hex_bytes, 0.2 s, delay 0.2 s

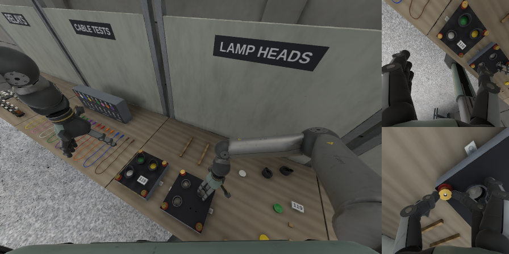R 122 719 240, 0 100 0, -85 0 -52, 20, tips 0 -19 145, 23 79 144, 0 18 146, -23 78 145. L -384 411 285, 0 100 -1, 98 0 18, 126, tips 0 76 145, 23 -74 147, 0 -74 147, -23 -74 147. Base. Camera 801, 0 73 69, 100 0 0

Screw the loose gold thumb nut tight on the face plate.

80A802801803800D25F568008008008008008008008008008008008008008057FF800800800000800800800800800800800800800800800800800800800
